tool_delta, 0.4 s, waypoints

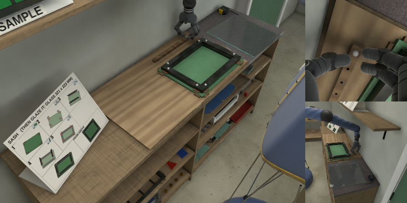R 212 1081 1587, 1 100 0, 92 -1 -39, 18, tips 0 -21 158, 15 19 160, -15 20 160. Base. Camera 1124, 0 73 69, 100 0 0

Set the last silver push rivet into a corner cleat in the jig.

R500500509501501500501t500500500i500500500m500500500 B500500501
